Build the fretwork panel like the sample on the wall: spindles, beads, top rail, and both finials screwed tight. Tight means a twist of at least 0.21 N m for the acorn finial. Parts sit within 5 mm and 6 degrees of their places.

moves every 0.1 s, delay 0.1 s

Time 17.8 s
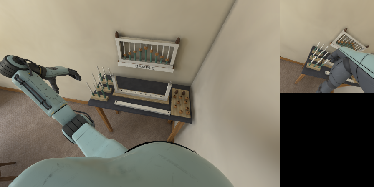C554 R392637360500600500547500588115t519487648i527625649m505626650r484626645e441624287 E528553

hold
Rm500498500
Ri497500500m500477498r500488501
Ri495500500m501448482r500451492
Ri493500499m502437455r502431465
Rm502456451r503443438
Rm502482466r504475447
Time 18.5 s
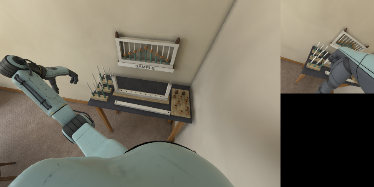C554 R392637360500600500547500588091t519487648i522623649m506570628r483574634e441624287 E528553

Rm501496487r501495472
Rm500498492r500500492
Rm500500494
Rm500500496 B500500503
B500500510
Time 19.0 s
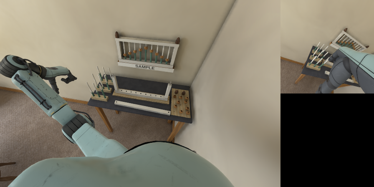C554 R392637360500600500547500588080t520487647i520621650m508552591r487548580e441624287 E528553

B500500520
R499500499 B500500530
B500500539
B500500547
R499499499 B500500553
